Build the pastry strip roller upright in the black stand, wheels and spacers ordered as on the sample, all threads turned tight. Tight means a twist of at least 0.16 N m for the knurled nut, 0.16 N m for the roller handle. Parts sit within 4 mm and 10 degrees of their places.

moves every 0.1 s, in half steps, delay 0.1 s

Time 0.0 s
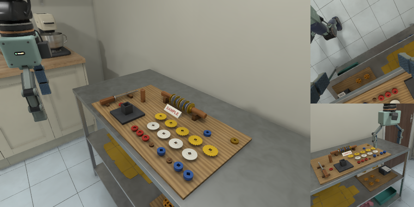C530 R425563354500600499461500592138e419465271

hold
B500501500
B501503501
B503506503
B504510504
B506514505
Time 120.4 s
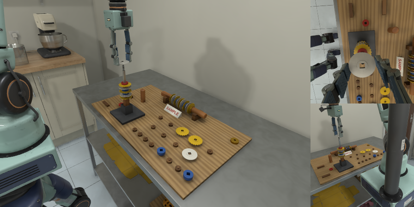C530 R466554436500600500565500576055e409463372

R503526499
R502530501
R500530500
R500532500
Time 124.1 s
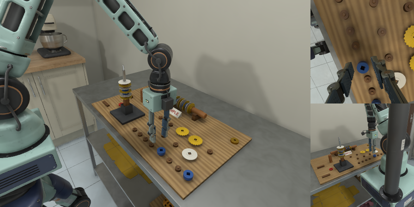C530 R505606373499600500583501556041e442475382

R505508487499502497500
hold
hold
hold
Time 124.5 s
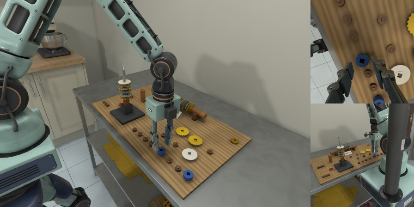C530 R506609369500600500584500555041e445477381

R499508502
R500516500
R500526500500502500500
R500530500
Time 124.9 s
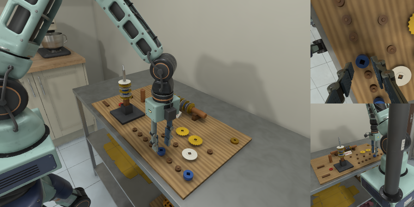C530 R506612369500600500584500555041e447478382

R500526500
R502518501
R500510500
hold
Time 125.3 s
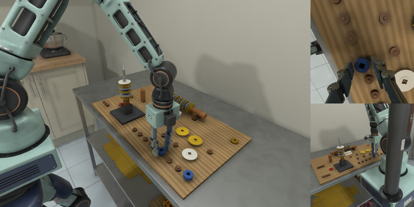C530 R506617369500600500584501554041e450480383

hold
R500500500500502500482
hold
hold
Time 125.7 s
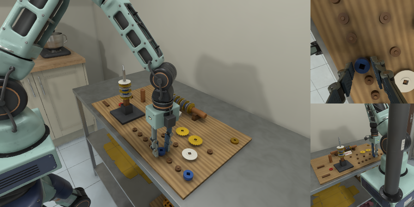C530 R506617369500600500585500553034e450480383

hold
hold
hold
R500500500500498500490
hold
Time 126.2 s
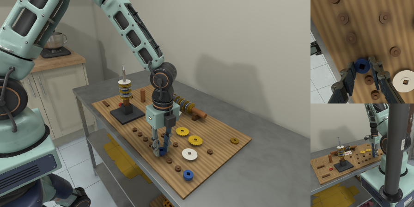C530 R506617369500600500585500553030e450480383

R500500500500500500500
hold
hold
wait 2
R499486502
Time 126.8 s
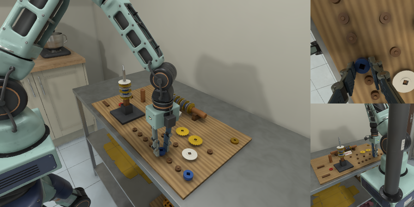C530 R506617369500600500584500554030e450480383

R499470504
R488454519500494500500
R477444536500488500500
R467436551499484502500
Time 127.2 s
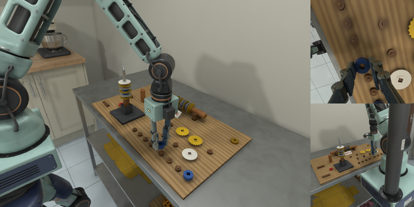C530 R505609372500600500583500556030e445477382

R462430562499482502500
R460426568499480502500
R458428567500478500500
R458428567500480500500
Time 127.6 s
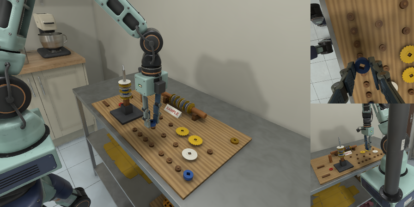C530 R495592388500600500572500569030e426468378

R458428567501480503500
R460428568501480503500
R460428568499478502500
R458426567500478500500
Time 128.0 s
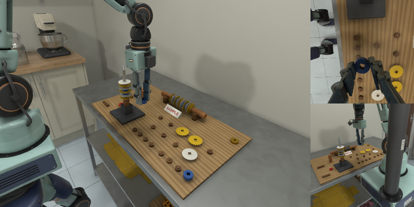C530 R488578401500600500562500578030e418464372

R460428568502480501500
R460428568501480503500
R460430568499480502500
R457430569499478502500
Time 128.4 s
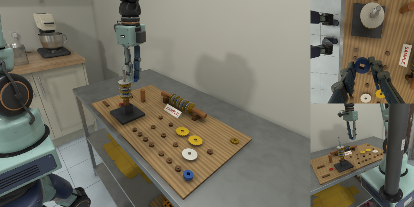C530 R479562416500600500549500587030e413462366

R458438567500480500500
R461464566502482501500
R463490565502482501500
R472506549499486502500
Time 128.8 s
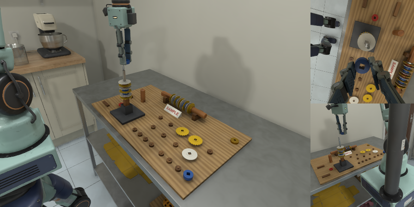C530 R470551430500600500535500594030e411462367

R482510529500492500500
R492508514
R497504503502500501500
hold
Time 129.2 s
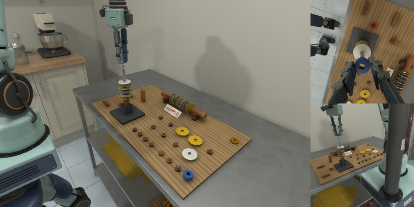C530 R466552436500600499530501595030e411463371

hold
R501508498500502500500
R500516500502504501500
R500524500502504501500
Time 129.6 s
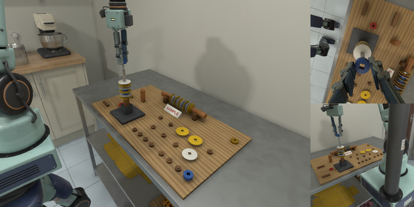C530 R466554436499600500531500595030e411463371

R502528501
R500530500e496504516
R500530500
R498534499
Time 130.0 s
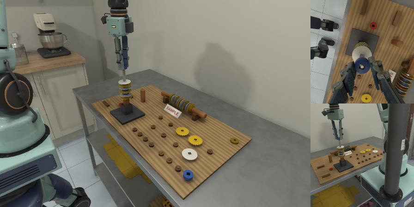C530 R466561436499600500533500594030e410463373

R501540498
R500548500
R500548500
R500536500
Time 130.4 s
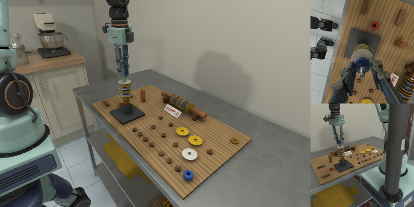C530 R466570436499600500533500594030e411465377

R500522500
R500510500
R500504500500500500511
hold
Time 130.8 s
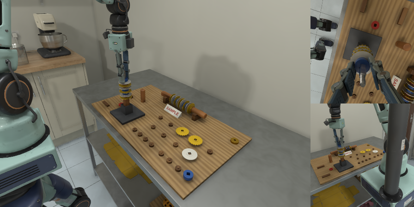C530 R466574436499600501533500594031e412465378

hold
hold
hold
hold
R500486500
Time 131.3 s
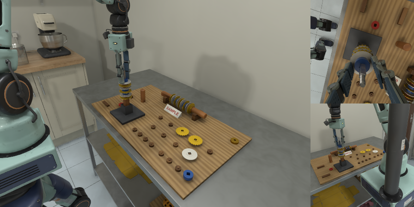C530 R466574436499600500533500594041e412465378

R503472499
R516460493
R532456489
R558470478
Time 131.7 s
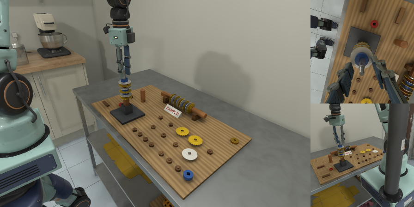C530 R469567435499600501533500594041e411464376

R580490467
R589512456
R590528448500498500526
R583536443
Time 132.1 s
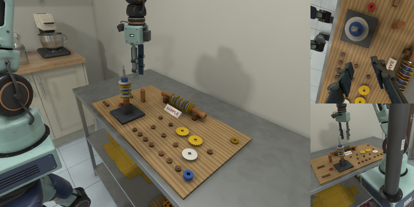C530 R485566427499600501533500595041e417466379

R582538440
R580538439
R582538440499498497500
R580538439
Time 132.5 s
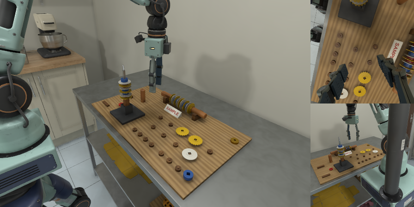C530 R506576412499600501531500595067e430471384

R580540439
R582540440
R582540440500498500500
R579538441
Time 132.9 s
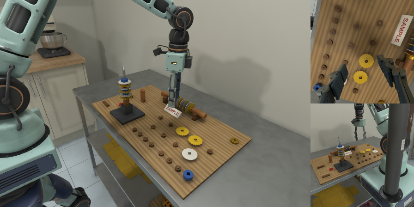C530 R524584399498600501530500595067e445479386

R579542441499498497500e566544503
R569554450
R558568458
R537578472501498498500
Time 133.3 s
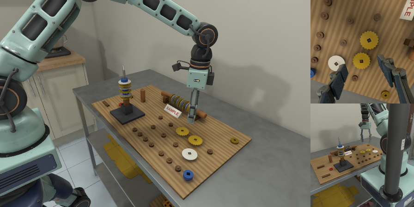C530 R537594389498600500530500596067e456487386

R520580487
R506560496
R500538500
R498518499
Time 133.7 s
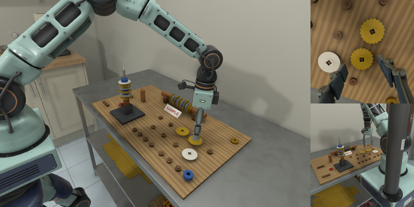C530 R541610386499600500529500596067e466496386

hold
hold
R499500502
hold
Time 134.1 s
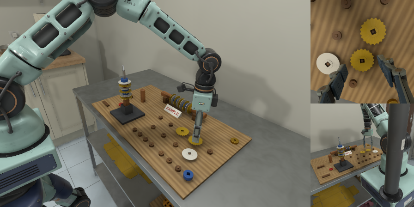C530 R541611385499600500529500596067e466496386

hold
R500506500
R500516500
R500526500
R500530500
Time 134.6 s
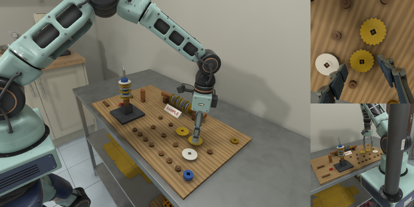C530 R541612386499600500529500596067e466497386

R500526500
R500518500
R500510500
hold
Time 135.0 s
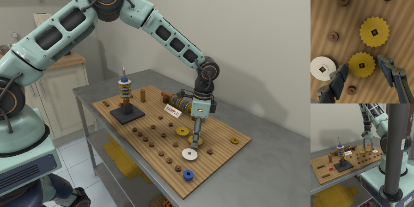C530 R541618386499600500529500596067e468499387

hold
R501500498500500500482
hold
R500500500
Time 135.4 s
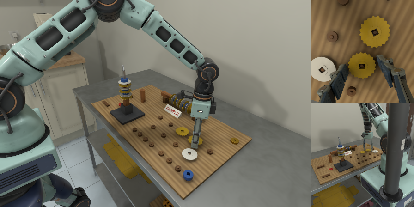C530 R541618385499600500529500596056e468500387

hold
hold
R500500500500500500492
hold
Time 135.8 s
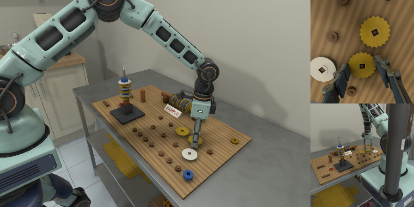C530 R541618386499600500529500596055e468500387

hold
R500488500
R497472503
R482458512500504500500
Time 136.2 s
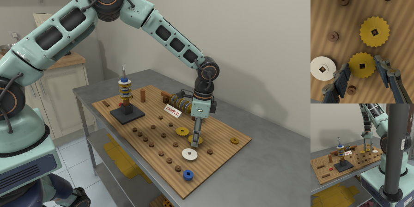C530 R541616386499600500529500596055e468499387

R465448523498506499500
R447440535498508499500
R435434543499510502500
R433432544499510502500
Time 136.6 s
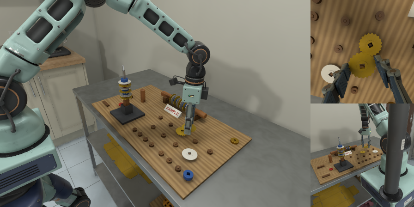C530 R531602393500600500535500594055e455487389

R433434544499510502500e428456508
R432434546501512503500e429458504
R430434545499512502500
R433434544499510502500
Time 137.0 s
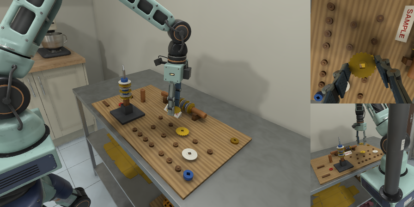C530 R516588403500600500542500591055e438477389

R432434546499510502500
R432434546499512502500
R433434544499512502500
R433434544501510503500
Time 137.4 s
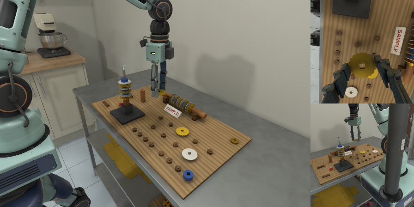C530 R501573413500600500550500587055e424469384

R433434544501510503500
R432436546500510500500
R432438546500510500500
R429442547499512502500
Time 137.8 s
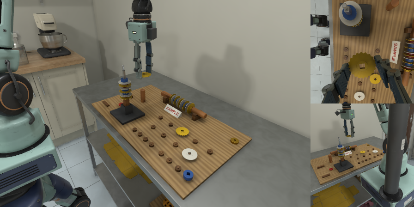C530 R486558423500600500557500582055e415464376

R427452548501512503500
R429476549499510502500
R433496544499510502500
R450508534
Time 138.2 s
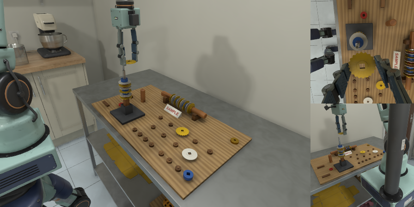C530 R470552433500600499563501577055e410463372

R470510520502504501500
R487506510
hold
R500500500
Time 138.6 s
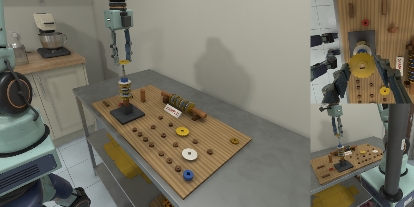C530 R466553436499600500565500576055e409463372

hold
R500502500
R500510500
R500518500
R501526498
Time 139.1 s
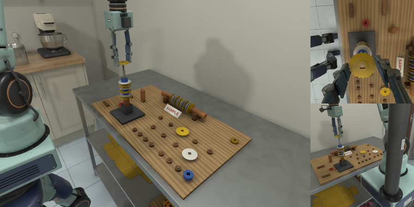C530 R466555436499600500565500576055e409463373

R501532498
R500534500
R498536499
R500542500
